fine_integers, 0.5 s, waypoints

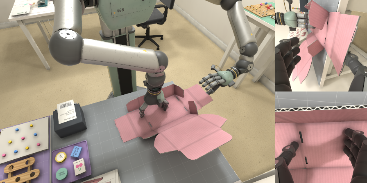R 485 -65 20, 0 1 -100, -1 100 1, 100, tips 0 -60 145, 23 57 147, 0 58 147, -23 58 146. L 528 213 65, -3 -94 -33, -1 33 -94, 93, tips 0 56 145, 23 -54 147, 0 -54 147, -23 -54 147. Base. Camera 846 -313 686, -58 27 -77, 45 89 -2
48470,-6483,1980,220,-31410,-98,9989,0,-5957,14537,2303,5700,14698,0,5802,14692,-2303,5839,14613,52848,21307,6545,-162,-25461,17994,9279,0,5649,14501,2303,-5385,14685,0,-5400,14691,-2303,-5413,14688,0,0,0

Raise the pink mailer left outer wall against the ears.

48266,-6684,1000,299,-31430,120,9885,0,-5900,14545,2303,5797,14700,0,5743,14715,-2303,5849,14622,53670,16077,8845,-153,-24080,19726,9252,0,5645,14502,2303,-5422,14681,0,-5437,14688,-2303,-5450,14684,-3,-6,-1
